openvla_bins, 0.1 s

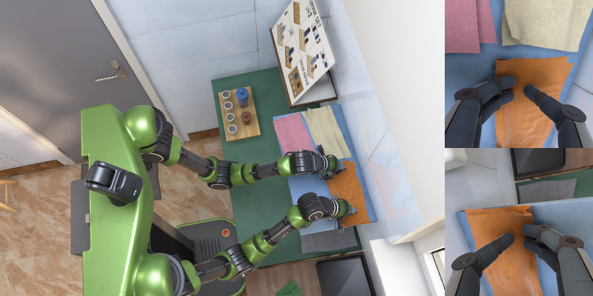R 450 250 1423, 42 32 85, -90 24 35, 11, tips 0 -15 145, 12 13 146, -12 13 146. L 432 100 1489, 42 31 86, 89 -32 -32, 11, tips 0 15 145, 12 -13 146, -12 -13 146. Base. Camera 1825, -13 -38 -91

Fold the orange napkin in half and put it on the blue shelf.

127 126 122 128 129 127 30 128 128 128 128 129 128 128 128 128 127 126 123 130 129 127 30 128 128 128 128 128 128 128 128 128 128 128 128
